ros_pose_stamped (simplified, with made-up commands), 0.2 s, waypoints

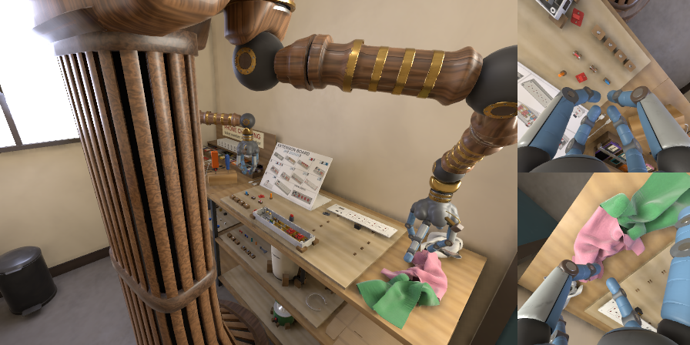R 502 -650 131, 0 0 -100, 22 97 0, 23, tips 0 -21 179, 146 0 158, 0 21 179, -142 0 161. L 560 220 175, 0 1 -100, -97 24 0, 24, tips 0 23 178, 21 0 178, 0 -21 178, -22 0 178. Camera -393 -626 677, 72 58 -37, 63 -78 0
right_pose: {position: {x: 0.5021, y: -0.6503, z: 0.1306}, orientation: {x: -0.112, y: -0.994, z: -0.002, w: 0.001}}
right_gripper: {position: 0.0226}
right_thumb: {thumb_x: 0.0000, thumb_y: -0.0212, thumb_z: 0.1792}
right_index: {index_x: 0.1456, index_y: 0.0000, index_z: 0.1579}
right_middle: {middle_x: -0.0002, middle_y: 0.0209, middle_z: 0.1789}
right_ring: {ring_x: -0.1424, ring_y: 0.0002, ring_z: 0.1608}
left_pose: {position: {x: 0.5603, y: 0.2202, z: 0.1754}, orientation: {x: -0.617, y: 0.787, z: 0.004, w: 0.002}}
left_gripper: {position: 0.0244}
left_thumb: {thumb_x: 0.0000, thumb_y: 0.0226, thumb_z: 0.1785}
left_index: {index_x: 0.0212, index_y: 0.0001, index_z: 0.1778}
left_middle: {middle_x: 0.0001, middle_y: -0.0213, middle_z: 0.1782}
left_ring: {ring_x: -0.0218, ring_y: 0.0002, ring_z: 0.1780}

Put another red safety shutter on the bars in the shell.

right_pose: {position: {x: 0.5022, y: -0.6498, z: 0.1308}, orientation: {x: -0.112, y: -0.994, z: -0.001, w: 0.000}}
right_thumb: {thumb_x: 0.0000, thumb_y: -0.0215, thumb_z: 0.1792}
right_index: {index_x: 0.1448, index_y: 0.0000, index_z: 0.1582}
right_middle: {middle_x: -0.0002, middle_y: 0.0206, middle_z: 0.1787}
right_ring: {ring_x: -0.1468, ring_y: 0.0002, ring_z: 0.1565}
left_pose: {position: {x: 0.5686, y: 0.2015, z: 0.1638}, orientation: {x: -0.589, y: 0.808, z: 0.000, w: 0.000}}
left_gripper: {position: 0.0258}
left_thumb: {thumb_x: 0.0000, thumb_y: 0.0231, thumb_z: 0.1787}
left_index: {index_x: 0.0224, index_y: 0.0003, index_z: 0.1783}
left_middle: {middle_x: 0.0001, middle_y: -0.0227, middle_z: 0.1787}
left_ring: {ring_x: -0.0231, ring_y: 0.0003, ring_z: 0.1784}
